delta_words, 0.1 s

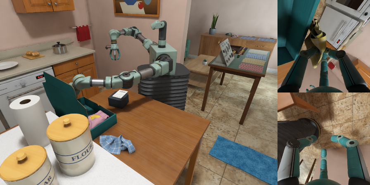R -251 527 1639, 2 98 -18, -13 18 97, 45, tips 0 -31 147, 26 16 147, -26 15 147. L -508 578 1012, -61 62 49, -78 -40 -48, 0, tips 0 4 146, 7 -9 147, -7 -2 148. Base. Camera 710, -1 50 87, 100 1 0

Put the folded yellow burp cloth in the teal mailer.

R right 0 open 1t500500500i501500500m500500500 L right 12 down 10 near 13 open 46t500470477i465525464m537520463 B500500500
